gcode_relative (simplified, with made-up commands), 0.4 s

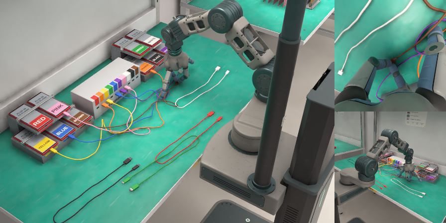R 528 -245 23, 1 -18 -98, 100 2 0, 0, tips 0 -8 157, 117 0 144, 0 8 157, -115 0 146. Base. Camera -368 1107 1201, 44 -63 -64, -82 -58 0

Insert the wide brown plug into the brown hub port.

G91 G1 X3.4 Y3.3 Z19.1 A0.1 B-0.3 C2.4 S0.0
M100 (index) -2.4 0.0 1.7
M100 (ring) 7.4 0.0 5.5
